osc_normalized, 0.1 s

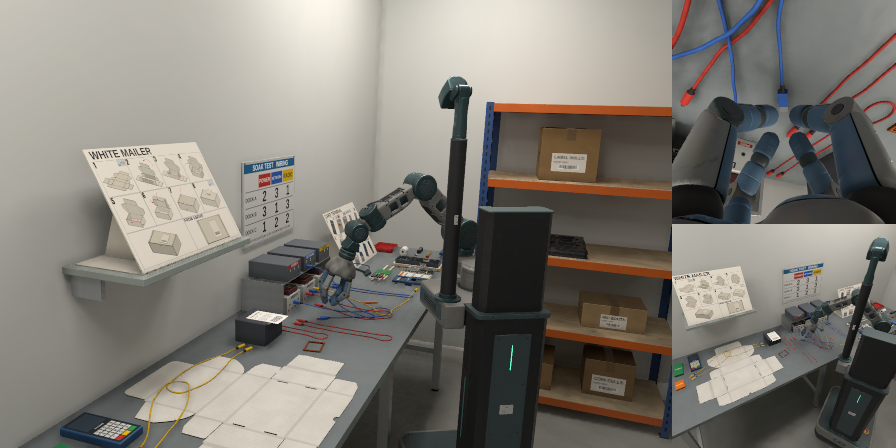R 112 536 78, -1 34 -94, -73 64 24, 24, tips 0 -21 158, 21 0 158, 0 21 158, -21 0 158. Base. Camera -1760 816 731, 97 -15 -20, -15 -99 3

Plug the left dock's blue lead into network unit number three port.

[-0.004, 0.006, -0.070, 0.000, -0.001, 0.010, 0.70, 0.000, 0.000, 0.000, 0.000, 0.000, 0.000, 0.000, 0.000, 0.000, 0.000, 0.000, 0.000, 0.000, 0.000, 0.000]
